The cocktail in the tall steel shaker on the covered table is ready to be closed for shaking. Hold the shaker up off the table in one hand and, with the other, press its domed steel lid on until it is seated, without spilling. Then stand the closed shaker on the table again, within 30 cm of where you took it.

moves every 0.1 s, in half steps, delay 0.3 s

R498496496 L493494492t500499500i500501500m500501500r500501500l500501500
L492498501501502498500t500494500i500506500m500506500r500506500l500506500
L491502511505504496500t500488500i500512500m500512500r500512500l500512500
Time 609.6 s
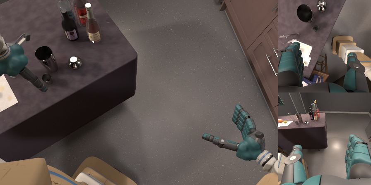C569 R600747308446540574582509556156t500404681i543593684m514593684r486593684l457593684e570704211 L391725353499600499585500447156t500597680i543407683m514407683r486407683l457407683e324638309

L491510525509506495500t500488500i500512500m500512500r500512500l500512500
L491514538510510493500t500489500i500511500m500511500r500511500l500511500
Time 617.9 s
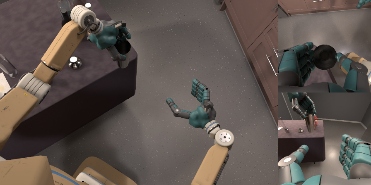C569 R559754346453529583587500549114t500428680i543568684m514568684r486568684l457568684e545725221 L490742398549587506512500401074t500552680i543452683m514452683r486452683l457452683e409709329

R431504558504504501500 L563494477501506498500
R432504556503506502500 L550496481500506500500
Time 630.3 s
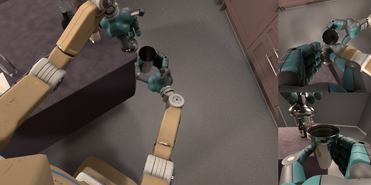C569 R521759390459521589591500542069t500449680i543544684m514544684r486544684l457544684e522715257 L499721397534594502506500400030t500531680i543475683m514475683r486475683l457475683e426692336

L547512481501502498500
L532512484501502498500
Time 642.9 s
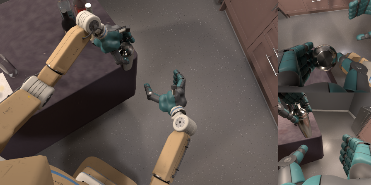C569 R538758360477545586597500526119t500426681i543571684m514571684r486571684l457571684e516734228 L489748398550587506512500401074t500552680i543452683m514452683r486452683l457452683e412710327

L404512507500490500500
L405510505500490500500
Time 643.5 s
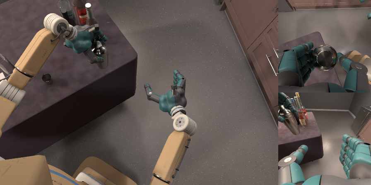C569 R538758361477545586597500526119t500426681i543571684m514571684r486571684l457571684e517734228 L457753402549586512523500403074t500552680i543452683m514452683r486452683l457452683e385714324

L406514504500490500500
L408514502500490500500
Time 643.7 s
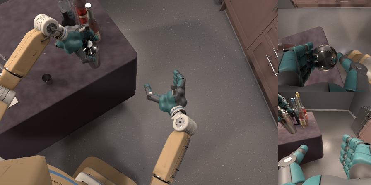C569 R538758361477545586597500526119t500426681i543571684m514571684r486571684l457571684e517734228 L447755403548587513526500404074t500552680i543452683m514452683r486452683l457452683e376713323

L416516501500490500500
L424518500502492501500
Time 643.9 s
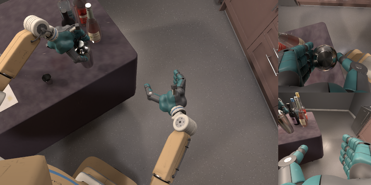C569 R538758361477545586597500526119t500426681i543571684m514571684r486571684l457571684e517734228 L439757404548587514529500404074t500552680i543452683m514452683r486452683l457452683e368711321

L437520500502492501500
L448518498500494500500
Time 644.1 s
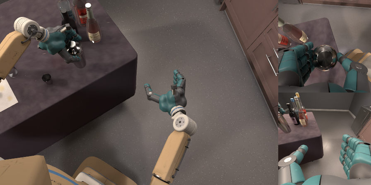C569 R538758361477545586597500526119t500426681i543571684m514571684r486571684l457571684e517734228 L429759404548586516533499405074t500552680i543452683m514452683r486452683l457452683e361709319

L464518498500496500500
L474516498
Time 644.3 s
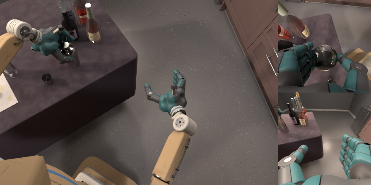C569 R538758361477545586597500526119t500426681i543571684m514571684r486571684l457571684e517734228 L419762405547586518536500407074t500552680i543452683m514452683r486452683l457452683e355708317

L488512496502498501500
L494508495
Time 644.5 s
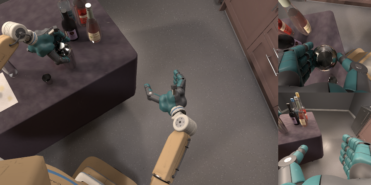C569 R538758361477545586597500526119t500426681i543571684m514571684r486571684l457571684e517734228 L414765405547586519538499407074t500552680i543452683m514452683r486452683l457452683e352707315

L499506494
L500502497
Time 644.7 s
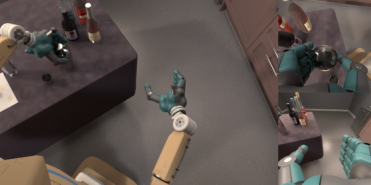C569 R538758361477545586597500526119t500426681i543571684m514571684r486571684l457571684e517734228 L411767406547586519539500408074t500552680i543452683m514452683r486452683l457452683e351707315

L498500496
hold
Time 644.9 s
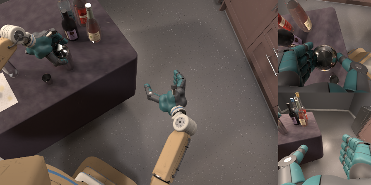C569 R538758361477545586597500526119t500426681i543571684m514571684r486571684l457571684e517734228 L411769405546586520539500408074t500552680i543452683m514452683r486452683l457452683e351707314

hold
hold
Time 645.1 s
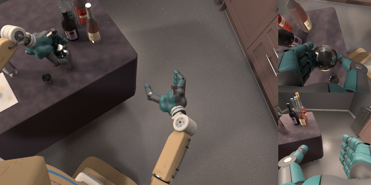C569 R538758360477545586597500526119t500426681i543571684m514571684r486571684l457571684e517734228 L411769405546586520539500408074t500551680i543452683m514452683r486452683l457452683e351708314

hold
hold
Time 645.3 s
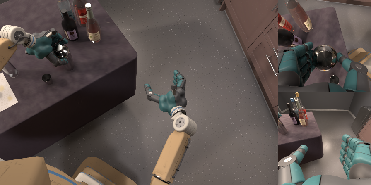C569 R538758360477545586597500526119t500426681i543571684m514571684r486571684l457571684e517734228 L411769405546586520539500408074t500551680i543452683m514452683r486452683l457452683e351708314

R499494494 L499500494
hold
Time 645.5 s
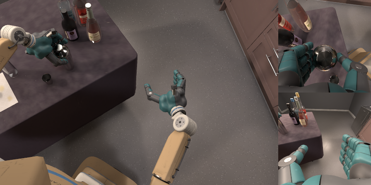C569 R538758361477545586597500526119t500426681i543571684m514571684r486571684l457571684e517734228 L411769406546586520539500408074t500551680i543452683m514452683r486452683l457452683e351708314

hold
R501496496
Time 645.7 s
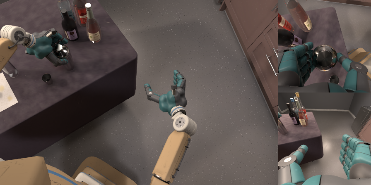C569 R538758361477545586597500526119t500426681i543571684m514571684r486571684l457571684e517734228 L411769406546586520539500408074t500551680i543452683m514452683r486452683l457452683e351708314

hold
Lt500485498i500508499m500508499r500508499l500508499
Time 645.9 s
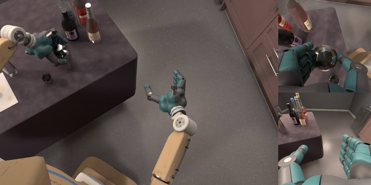C569 R538758360477546586597500526119t500426681i543571684m514571684r486571684l457571684e517734228 L411769405546586520539500408074t500551680i543452683m514452683r486452683l457452683e351708314

L499502494t500494500i500503500m500503500r500503500l500503500
Lt500501500i500499500m500499500r500499500l500499500
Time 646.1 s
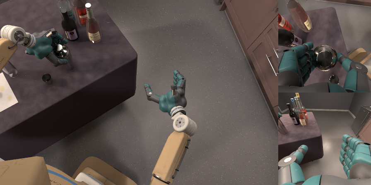C569 R538758360477545586597500526119t500426681i543571684m514571684r486571684l457571684e517734228 L411769405546586520539500408074t500551680i543452683m514452683r486452683l457452683e351708314

L499502494t500501500
L499502494t500502500i500498500m500498500r500498500l500498500
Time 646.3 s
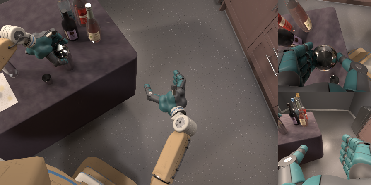C569 R538758360477545586597500526119t500426681i543571684m514571684r486571684l457571684e517734228 L411769405546586520539500408074t500552680i543452683m514452683r486452683l457452683e351708314

Lt500502500i500498500m500498500r500498500l500498500
Lt500504500i500495500m500495500r500495500l500495500
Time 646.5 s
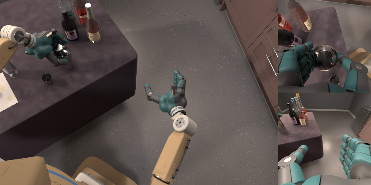C569 R538758360477545586597500526119t500426681i543571684m514571684r486571684l457571684e517734228 L411769405546586520539500408076t500553680i543451683m514451683r486451683l457451683e351708314

L499488494t500510500i500490500m500489500r500489500l500490500
L496480495t500515500i500486500m500482499r500485500l500486500
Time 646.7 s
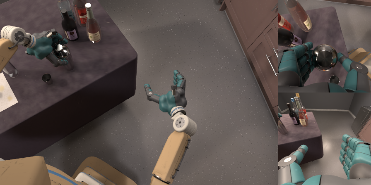C569 R538758360477546586597500526119t500426681i543571684m514571684r486571684l457571684e517734228 L411770405546586520539500408078t500554680i543450683m514450683r486450683l457450683e352708314

L492470494t500518500i500483500m500476499r500483500l500483500
L489464491t500517500i500485500m500482499r500485500l500485500
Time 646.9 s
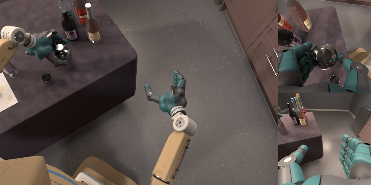C569 R538758360477546586597500526119t500426681i543571684m514571684r486571684l457571684e517734228 L411770405546586520539500408082t500555680i543448683m514448683r486448683l457448683e352708314

L483454489t500512500m500490500
L475446486m500496500
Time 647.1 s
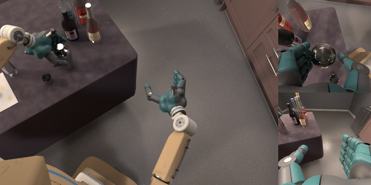C569 R538758360477545586597500526119t500426681i543571684m514571684r486571684l457571684e517734228 L410768405546587520539500408099t500563680i543438684m514438684r486438684l457438684e351707314

L468438483
L462434481
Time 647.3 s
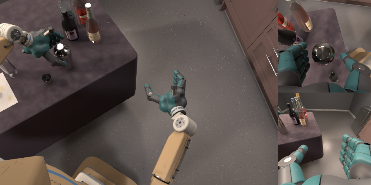C569 R538758360477545586597500526119t500426681i543571684m514571684r486571684l457571684e517734228 L409764404546587520539500408118t500572680i543428684m514428684r486428684l457428684e348705314

L456430479
L454426477
